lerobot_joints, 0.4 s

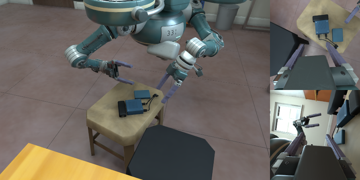R joints -8 66 -115 110 53 105 31, 88 -190 413, 91 39 13, 14 1 -99, 80. L joints 66 -7 -64 78 -105 88 144, 282 -148 420, -17 -43 -88, -93 37 0, 80. Torso joints 22. Camera 766 -554 940, -67 39 -63, 49 87 0
{"right_j1.pos": -7.8, "right_j2.pos": 65.9, "right_j3.pos": -115.0, "right_j4.pos": 110.5, "right_j5.pos": 52.5, "right_j6.pos": 104.5, "right_j7.pos": 31.1, "right_grip.pos": 100, "left_j1.pos": 65.8, "left_j2.pos": -6.9, "left_j3.pos": -63.6, "left_j4.pos": 78.1, "left_j5.pos": -104.8, "left_j6.pos": 88.5, "left_j7.pos": 144.4, "left_grip.pos": 100, "t1.pos": 21.9}

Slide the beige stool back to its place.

{"right_j1.pos": -35.4, "right_j2.pos": 40.6, "right_j3.pos": -95.8, "right_j4.pos": 104.7, "right_j5.pos": 57.0, "right_j6.pos": 108.4, "right_j7.pos": 22.2, "right_grip.pos": 100, "left_j1.pos": 65.7, "left_j2.pos": -6.8, "left_j3.pos": -63.6, "left_j4.pos": 78.2, "left_j5.pos": -104.8, "left_j6.pos": 88.5, "left_j7.pos": 144.4, "left_grip.pos": 100, "t1.pos": 21.7}
